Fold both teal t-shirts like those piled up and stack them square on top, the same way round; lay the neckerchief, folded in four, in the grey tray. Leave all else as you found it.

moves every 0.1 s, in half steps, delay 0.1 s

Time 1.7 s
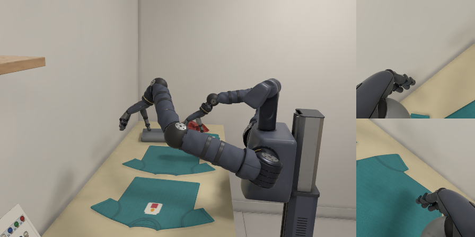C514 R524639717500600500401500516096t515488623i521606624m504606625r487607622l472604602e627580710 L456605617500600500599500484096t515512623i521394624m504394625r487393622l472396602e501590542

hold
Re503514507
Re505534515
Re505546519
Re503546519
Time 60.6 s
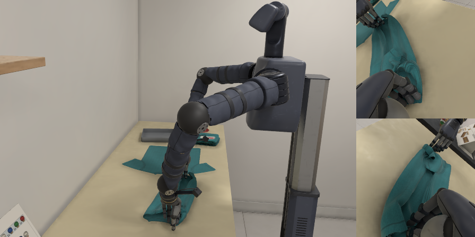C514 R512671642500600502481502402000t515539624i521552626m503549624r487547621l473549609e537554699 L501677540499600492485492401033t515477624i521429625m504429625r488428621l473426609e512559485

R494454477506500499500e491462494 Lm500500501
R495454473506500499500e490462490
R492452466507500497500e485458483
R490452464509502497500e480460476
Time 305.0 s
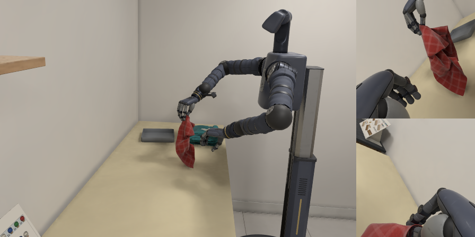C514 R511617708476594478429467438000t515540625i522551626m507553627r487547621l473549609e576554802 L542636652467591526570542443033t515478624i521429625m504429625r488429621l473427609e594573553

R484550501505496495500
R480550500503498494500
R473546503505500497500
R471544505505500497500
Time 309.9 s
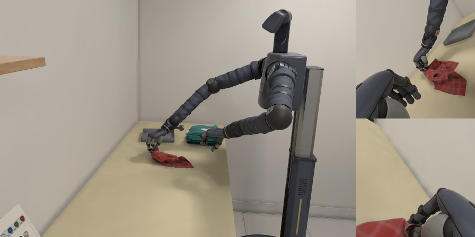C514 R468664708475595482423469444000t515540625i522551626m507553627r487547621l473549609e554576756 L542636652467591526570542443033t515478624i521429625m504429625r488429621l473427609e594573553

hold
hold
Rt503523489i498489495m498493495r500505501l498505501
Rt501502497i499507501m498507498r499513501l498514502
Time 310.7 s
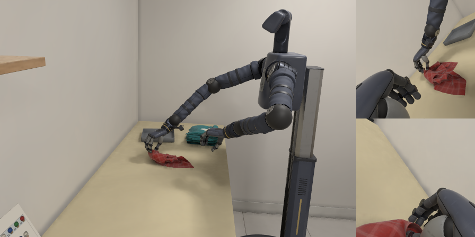C514 R468664708475595482423469444021t515529625i521565626m504566626r486565622l471569611e554576756 L542636652467591526570542443033t515478624i521429625m504429625r488429621l473427609e594573553

Ri500502500
Rr500504500
hold
hold
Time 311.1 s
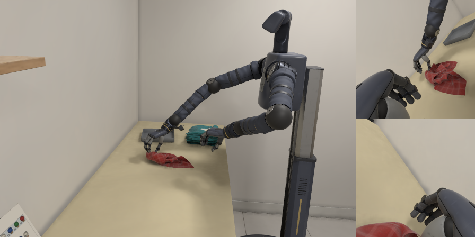C514 R468664708475595482423469444035t515522625i521572625m504572625r487572622l473574610e554576756 L542636652467591526570542443033t515478624i521429625m504429625r488429621l473427609e594573553

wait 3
R500498500
R500488500503500496500
R498474500505500493500
R498468500506500491500
R500470500506500491500
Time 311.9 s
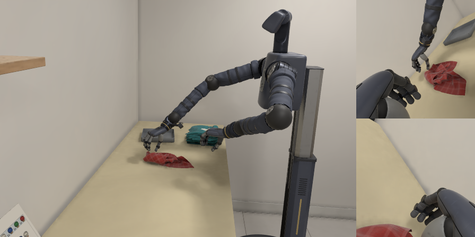C514 R468661708478596484422473444035t515522625i521572625m504572625r487572622l473574610e552572756 L542636652467591526570542443033t515478624i521429625m504429625r488429621l473427609e594573553

R502470502505500493500
R501470504505502495500
R503470507503502496500
R505472507500502498500
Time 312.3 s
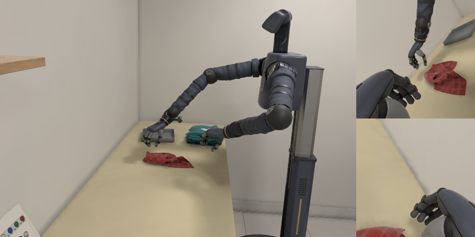C514 R468654709483598488420479443035t515522625i521572625m504572625r487572622l473574610e549562755 L542636652467591526570542443033t515478624i521429625m504429625r488429621l473427609e594573553

R506472509500502500500
R508472510500504500500
R510474510
R512474512500502500500
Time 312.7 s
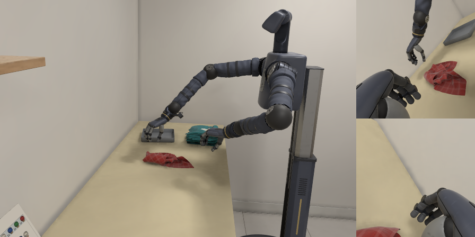C514 R470648711483598488419479445035t515522625i521572625m504572625r487572622l473574610e550556761 L542636652467591526570542443033t515478624i521429625m504429625r488429621l473427609e594573553

R514474515500504500500
R514476513
R509484508
hold
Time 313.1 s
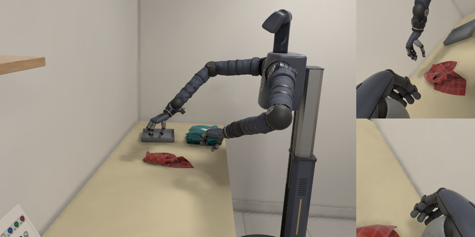C514 R472643714482598488418479447035t515522625i521572625m504572625r487572622l473574610e552553769 L542636652467591526570542443033t515478624i521429625m504429625r488429621l473427609e594573553

hold
hold
hold
hold
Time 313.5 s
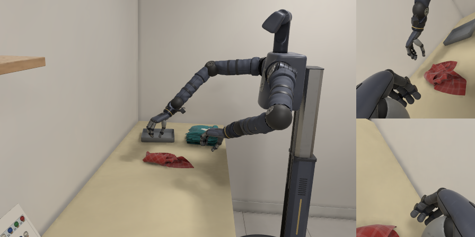C514 R473643714483598488418479447035t515522625i521572625m504572625r487572622l473574610e552553769 L542636652467591526570542443033t515478624i521429625m504429625r488429621l473427609e594573553

R502500502
R501502504
hold
hold
hold
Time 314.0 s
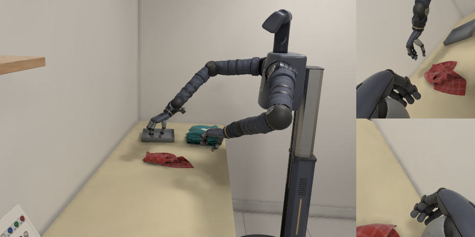C514 R473643714483598488418479447035t515522625i521572625m504572625r487572622l473574610e552553769 L542636652467591526570542443033t515478624i521429625m504429625r488429621l473427609e594573553

R508500510500498500500t500505500i500495500m500496500r500495500l500496500 L499506506498500498500t500498500r500503500l500503500
R517500521502496498500 L496510511t500492499i500503500m500501500
R519500528502494498500m500496500l500496500 L495512517497498495500t500497500m500503500
R523500530500494498500t500506499i500498500m500499500 L495514519497498495500t500494499m500502500
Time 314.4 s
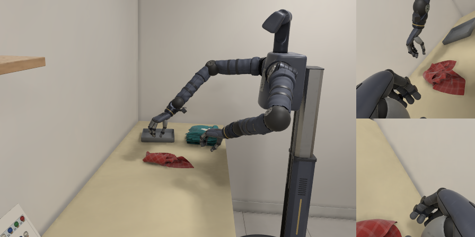C514 R475643717483598489419480445027t515526625i521568625m504569625r487568622l473571610e553552771 L541637654468591526571541443028t515473624i521431625m504429625r488431621l473429609e593575554

R525500531500494500500t500501500m500499500 L495516519497500495500t501488497i500506499m500504499
R527502533500492500500 L494518521495500495500t500502500i500501500m500501500
R530504536500490498500t500498500 L494518523495498493500i500499500
R532504538500490498500 L492520525495498493500
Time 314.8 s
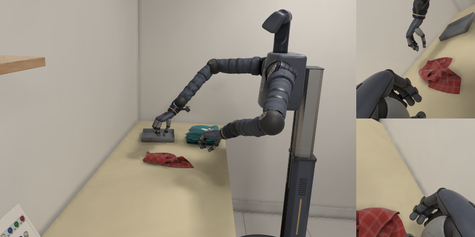C514 R481643724484598488422480440024t515528624i521566625m504567625r487567622l473570610e556550778 L540641658472593522573536442020t516469623i521434625m504433625r488432621l473430609e589580557

R534504536500490498500i500501500 L492522525495498493500
R534506536503490496500 L491522527495498493500
R535506534503492496500 L492522525495498493500
R535508533502492498500 L491522527495500493500
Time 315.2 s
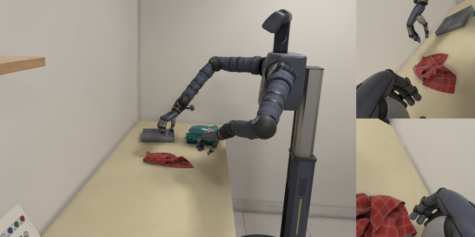C514 R488644732487598488426483435025t515527624i521567625m504567625r487567622l473570610e559547783 L539646664477596519576530442027t515474624i521432625m504432625r488432621l473430609e584586563

R537510533502492498500 L491522527493500493500
R537514533503492496500 L493522527493498493500
R537518533503492496500 L491522527495498493500
R536522529502492498500 L491522527495498493500
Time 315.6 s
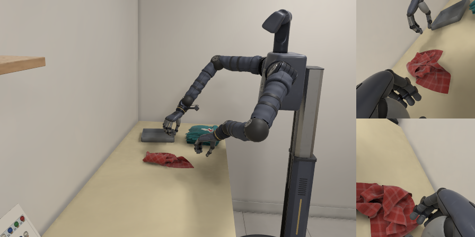C514 R496647739489599489430485430025t515527624i521567625m504567625r487567622l473570610e563545789 L537651669482597514578523441027t515474624i521432625m504432625r488432621l473430609e578591569

R534524526502494498500 L492522525495498493500
R534526524501494496500 L492520525495500495500
R533526522503494496500 L494520523495500495500
R531526520502494498500 L494518521495498495500
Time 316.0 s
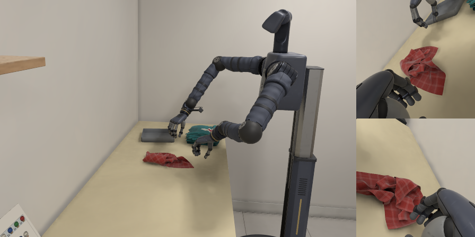C514 R504652745491599490433487427025t515527624i521567625m504567625r487567622l473570610e566547793 L535656675486599510579517441027t515474624i521432625m504432625r488432621l473430609e574595576

R529526517502494498500 L493516519497498495500
R526524517502494498500 L493514519497498495500
R522522514502496498500 L495512515497500495500
R518518511500498498500e510516510 L496510513497500495500
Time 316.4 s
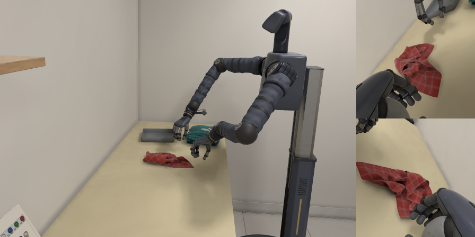C514 R510658749493599492437489423025t515527624i521567625m504567625r487567622l473570610e568550795 L534660679490599507580512442027t515474624i521432625m504432625r488432621l473430609e571598582

R511512506e512510510 L499506508
Re507504505 L500502502
hold
hold
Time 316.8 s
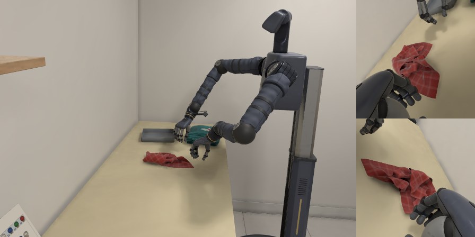C514 R512660750493599492437489423025t515527624i521567625m504567625r487567622l473570610e570552797 L534661680492600506581510442027t515474624i521432625m504432625r488432621l473430609e570598585

hold
hold
R494504491502494500500 L495504507
R485508481504490503500 L487510514
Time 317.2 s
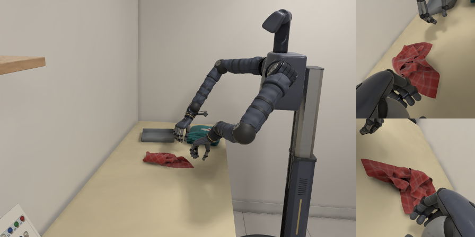C514 R512660750494599492437490423025t515527624i521567625m504567625r487567622l473570610e570552797 L534661680492600506581510442027t515474624i521432625m504432625r488432621l473430609e570598585

R481510472504488503500e480514476 L482514519498500498500
R477514472504486503500e479518472 L480514521
R475514471505484505500e481520472 L480514523496500497500
R475514469505482505500e477524468 L480516523497500495500
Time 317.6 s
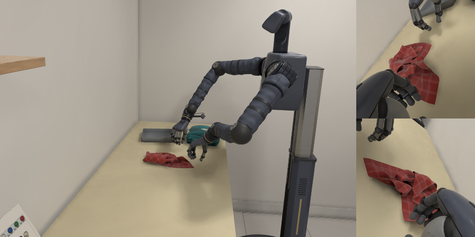C514 R507663744492600494446491417025t515527624i521567625m504567625r487567622l473570610e566554791 L530664685493600505581508441027t515474624i521432625m504432625r488432621l473430609e567600589

R477518470505480505500e478522464 L482518523
R477518470505480505500e480524464 L482518521499500496500
R481518472507480505500e485526469 L482518519497500495500
R482520475507480505500e491528472 L485518518496500497500
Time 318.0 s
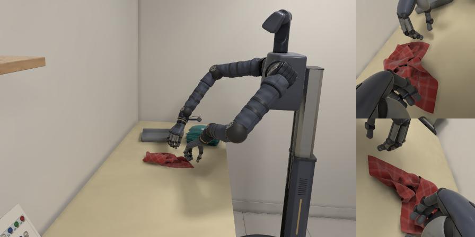C514 R502666738489599497459493409025t515527624i521567625m504567625r487567622l473570610e561559784 L526668690497600503581504441027t515474624i521432625m504432625r488432621l473430609e564601596

R485520479505480505500e491528472 L487520514496500497500
R491520484505480505500e492528474 L490520510499500496500
R492518486503486505500e497526481 L493516507498500498500
R496520489502494502500e500524486 L495516503
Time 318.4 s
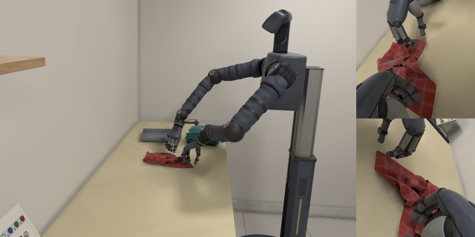C514 R499671733486599499473495404025t515527624i521567625m504567625r487567622l473570610e559565778 L523672692500600501581501441027t515474624i521432625m504432625r488432621l473430609e562602601

R497518491502498500500e500524488 L497516504500500500500
R497516493e500522488 L497516504
R497516495e504522490 L498514502
R498516498 L498512500
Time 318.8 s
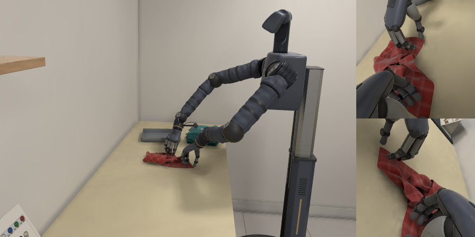C514 R498675732486599500475496403025t515527624i521567625m504567625r487567622l473570610e559570775 L523676693500600500581500441027t515474624i521432625m504432625r488432621l473430609e562603603

R498514498 L500510500
R498510500 L500508500
R500506498 L500506500
L500502500
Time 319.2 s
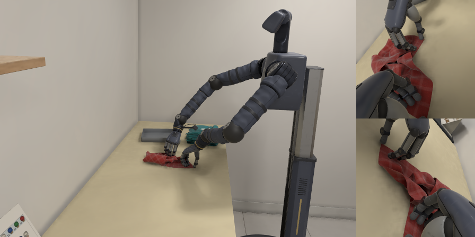C514 R497678732486599500475496403025t515527624i521567625m504567625r487567622l473570610e559574773 L522678693500600500581501441027t515474624i521432625m504432625r488432621l473430609e563604604

hold
Li500500501
Rt500503500i500496500m500497500r500496500l500496500 Lt500497501i500502501m500503501r500504500l500504500
R500502498t500504500i500495500m500496500r500495500l500495500 L498504502t500496500i500504500m500504500
R499504496i500495500m500496500r500495500l500494500 L496506501t500495500i500506500m500505500r500504500l500504500
R499504494t501504500i500495500m500496500r500495500l500494500 L495506503t500495500i500506500m500505500r500504500l500504500
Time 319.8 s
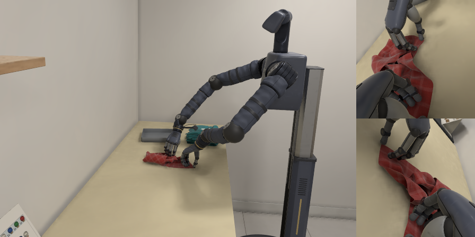C514 R497678731486599500475496403021t514529624i521564625m504565625r487564622l473566610e559574773 L522678693499600501581501441023t515472625i521434626m504435625r488435621l473433609e563604605

R499504494t501504500i500495500m500496500r500495500l500494500 L495506503i500505500m500505500r500504500l500504500
R497504495t501504500i500495500m500496500r500495500l500494500 L496506501t500495500i500506500m500505500r500504500l500504500
R497504495t501504500i500494500m500496500r500495500l500494500 L494506501t500494500i500506500m500505500r500504500l500504500
R499504496t501504500i500494500m500496500r500495500l500494500 L493506503t500493500i500506500m500505500r500504500l500504500
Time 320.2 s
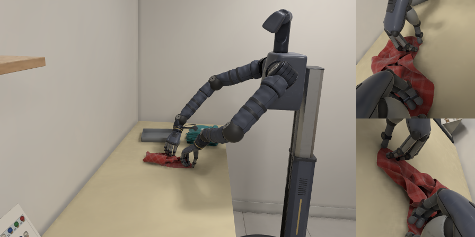C514 R497678730485599500475496403012t514532624i521558626m504560625r487558622l473559610e559574772 L521678694500600501581501441013t515469625i521441626m504441625r488439621l473437609e562603606

R499506496t500504500i500494500m500495500r500495500l500494499 L493506503t500494500i500506500m500505500r500504500l500504500
R499506496t500504500i500494499m500495500r500495500l500494499 L493508503t500492499i500506499m500505500r500505500l500504500
R499506496t500505500i500493498m500495500r500494500 L493508503t500491499i500507499m500505500r500505500l500504500
Rt500505500m500495500r500495500 L494508501t500491499m500506500r500505500l500504500
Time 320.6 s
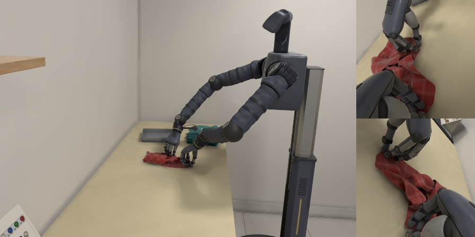C514 R497678729485599500475496403002t515536624i521552626m504554625r487552622l472551609e559575771 L520678695500600500581500441002t515465625i521449626m504447626r488445621l472442609e561603607

Rt501506500i500496499m500495500 Lt500492499m500505500r500505500l500504500
Rt501502499m500494499 Lt500491499r500505500l500504500
R498506500t502515495i499493497m501495497 Lt501489496i500504498m500502498l500505500
Rt503527490i498486495m501493496 Lt502478491i499511496m501505497
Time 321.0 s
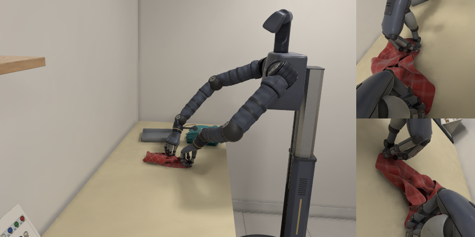C514 R497677729485599500475496403000t515536626i521551626m503551626r487547622l472549609e559574771 L520677695500600501581500441000t514461626i521451625m504452626r488451622l472447609e561603607

Rt504536484i498482492m501491495 Lt504466485i498516492m501508495
Lt505464484i497516492m501509496
hold
Rt505523489i499485493
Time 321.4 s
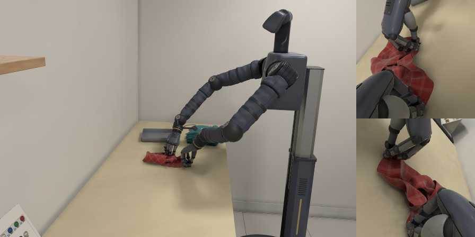C514 R497678729485599500475496403000t513545623i520549625m503548625r487547622l472549609e559575771 L520678695500600500581500441000t514455625i522451625m505453625r488453622l472451609e561603607

Rt506525488i499484493 Lt504469485
Rt506526487i498483492 L500506500
R502500500 L500502500e494496499
R506492503 L500496498
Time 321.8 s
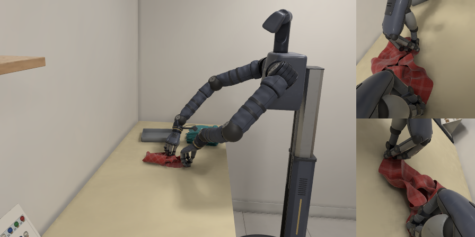C514 R497678729485599500475496403000t513546623i522548625m503549625r487547622l472549609e559575771 L520678695499600500581501441000t515455625i522450626m506453625r488453622l472451609e561603607

R507484507t506526487m502492496 L498486498
R510476512 L500476498
R512472512 L501472496
R512472510t505525487m500491495 L501472496
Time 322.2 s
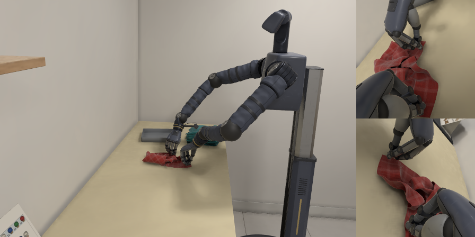C514 R499674730486599500475496403000t514547623i522548625m505549626r487547622l473549609e559571775 L520674695500600500581500441000t515455625i522450626m506453626r488453622l472451609e560602606

R511474508 L498474498t500501500i499502500m498499500r500498500l500499500
R511478508 L498478498t500502500i499500500m498497500r500496500l500496500
R507484507t501497501i499501500m499501499r500504500l500504500 L498484498m499497499
Rt501496501i499502501m499502500 L500492498
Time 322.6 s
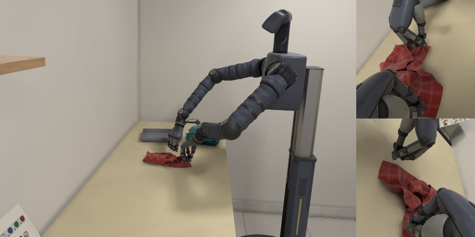C514 R501669732485599500475496403000t514547623i522549625m505549626r487547622l473549609e560565780 L520669694500600500581501441000t514458625i522449626m504451625r488450621l472449609e559600603

Rt500496500i500501500m499501500 Lt501498499m500499500
Rt500500499i500498499 L500500500t501497499i499502499
R500500498t501502499
hold
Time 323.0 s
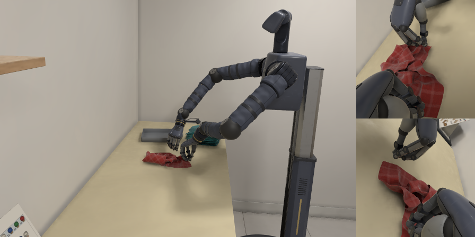C514 R501668733486599500475496403000t513544623i522551626m504551626r487551622l473553609e560564780 L519668694500600500581500441000t514458625i521450625m504450625r488449622l472447609e559600603

Rm500499499
Lt501497499i501499500
hold
Rm500499500
Lt501498499i500498500
hold
Lt501497499
hold
hold
Rt500501499
hold
hold
Ri500499500
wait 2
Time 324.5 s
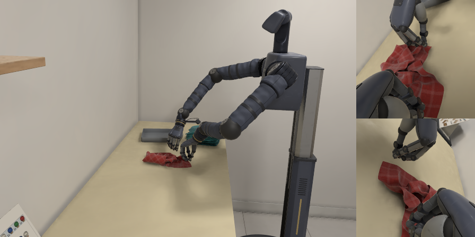C514 R501668732486599500475496403000t513544623i522551626m503551626r487551622l473553609e560564780 L519668694500600500581500441000t513460625i521451625m504450625r488449622l472447609e559600603

hold
Rm501499499
hold
hold
Lt501497499
hold
hold
Ri499498500
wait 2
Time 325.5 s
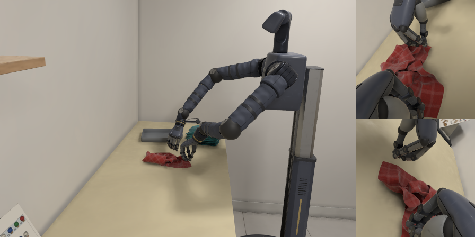C514 R501668732486599500475496403000t513543623i522551626m504551625r487551622l473553609e560564780 L519668694500600500581500441000t513460625i521451625m504450625r488449622l472447609e559600603

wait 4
Lt501497499
hold
hold
Lt501496499
hold
hold
Ri501500500 Lt501497499
Li501497501
Rt500501499
Li501498500
Lt501497499
hold
Lt501496499i500498500
Rt500502500
Rm500499500
hold
Lt501497499
hold
Ri499500500
hold
Lt501496499
hold
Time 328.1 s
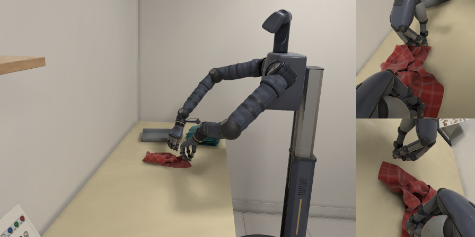C514 R501668732486599500475496403000t513543623i522551626m504550626r487551622l473553609e560564780 L519668694500600500581500441000t513460624i522451625m504450625r488449622l472447609e559600603

hold
hold
Lt501497499
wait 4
Ri501500500 Li501495501
R498500500t500499500i501502500m500502500r500503500l499502501 L498500502500494500500t501500499i501494501m500497500r499497501l500497501
R496500499500498498500t500488501i502512502m500510501r500507500l498511502 L495500503500488500500t500512500i502484502m500487501r500492500l499488502
R496500497499498496500t499477501i501522501m500520500r500518500l500516501 L495500503500484500500t500523501i501476502m499474503r500481501l499479501
R496500497499498496500t500477501i501524501m500520500r500522500l500517500 L493502503500480500500t500524500i501475499m500481500r500477500l501478499
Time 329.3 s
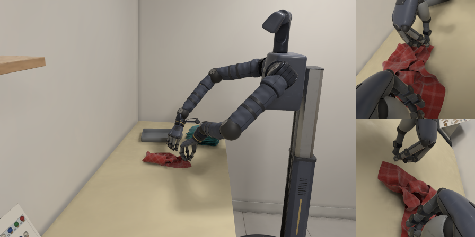C514 R501668732487599500476497403004t513537623i523555627m504556626r487556622l471560610e559564780 L519668694500600500584500446008t513466624i523442627m504442626r487443622l471440611e559601604

R494500497499498496500i499516499m500513499r500516500l501510499 L493502505500478500500i499483498m500489498r500484500
R495502495501498496500t501494500i498508498m500507500r500508500l501508499 L493502505500478502500t501506499m501494498r500491499l501492499e504510521
R494502497501498496500l501506499e496510489 L493502505500476502500i499498500
R494502497499496494500t501500500i499501499m500502500e500514490 L493502505500474500500i499500500
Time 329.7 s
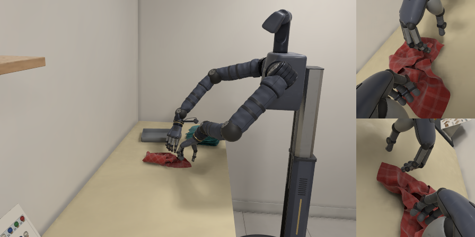C514 R500669731490599499477497403042t513518624i522575626m504574625r487575622l473575609e558565777 L517669695499600500592501461047t514485624i522421625m504424625r487423622l472420609e561603608

R494504497 L493504505500472500500m500499500r500499500
R495504495501498496500i499499500 L493506505500472502500
R495506495501498494500e498516486 L495508503500472502500t501499501i499501500
R494506497499498494500 L495506503500472500500
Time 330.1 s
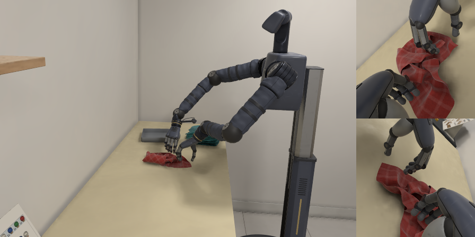C514 R498669731494600499479497402042t514518624i521575626m504575625r487575622l473578609e558568774 L516670696499600500598501481048t514485624i521422626m504422625r487422622l472420609e563607613

R496506497499496494500 L495506503500472500500
R496506497499496494500t501501500 L496508501500474502500
R496508497 L498510502500478502500
R496510497500500498500 L498510502500484500500
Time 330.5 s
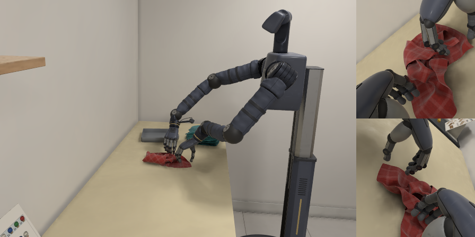C514 R498671730498600498481498402042t514518624i521575626m504575625r487575622l473578609e557571771 L515672697498600500600502501047t515484625i521423626m504422625r487422622l472420609e565610620

R496514497500500498500 L498512500500490500500
R498518498 L498514500
R498520498 L498518500e497498504
R498518498 L498518500
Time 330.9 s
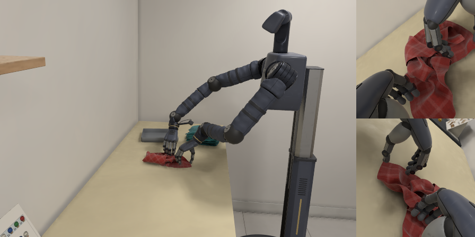C514 R497674730500600498481498402041t515519624i521575626m504575625r487575622l473578609e557575767 L514675697498600500600502507046t515484625i521423626m504422625r487422622l472420609e566611623

R498516498 L498516500
R500516498 L500514500
hold
hold
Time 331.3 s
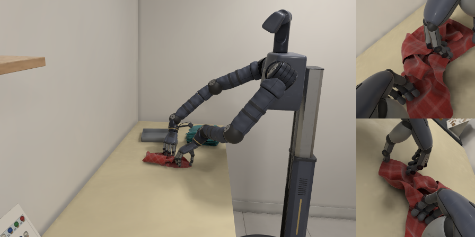C514 R497678729499600498481498402041t515519624i521575626m504575625r487575622l473578609e558580763 L514678697498600500600502507047t514484625i521423626m504422625r487422622l472420609e566611624

hold
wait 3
R498502500t500500501 Lt501500499
hold
hold
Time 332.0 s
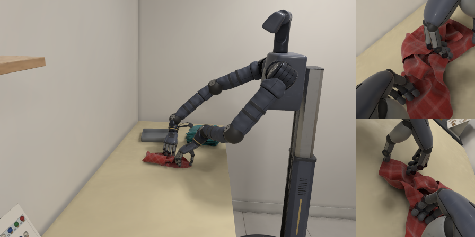C514 R497678729499600498481498402041t515519624i521575626m504575625r487575622l473578609e558580763 L514678697498600500600502507046t515484624i521423626m504422625r487422622l472420609e566611624

L500504500
hold
Rt499505500i500495500m500496500r500495500l500495500 Lt501497501i500505500m500504500r500504500l500504500
R498504498t499506500i500494500m500495500r500494500l500494500 L498504500t500496501m500505500r500505500
R499506496t500506500i500494500m500495500r500494500 L494506499i500506500m500505500r500505500l500504500
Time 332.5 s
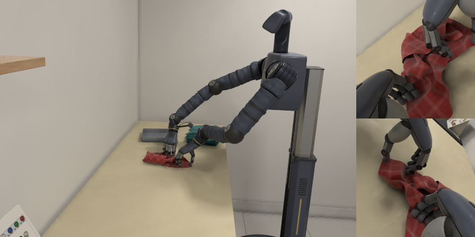C514 R497678729499600498481498402037t515520625i521572626m504573625r487573622l473575609e558580763 L514678697498600500600502507044t515483624i521425626m504424625r487424622l472422609e566611624

R499506494498500500500t500506500i500494500m500495500r500494500l500495500 L492508499500500502500t500495500i500506500m500505500r500505500l500505500
R499508492t500507499i500494500m500495500r500494500l500495500 L490508498i500506500m500505500r500505500l500505500
R497508491t500507499i500494500m500495500r500494500l500495500 L490510498t501495500i500506500m500505500r500505500l500505500
R497508491496498499500t500507500i500494500m500495500r500494500l500495500 L490510498500500502500t501495500i500506500m500505500r500505500l500505500
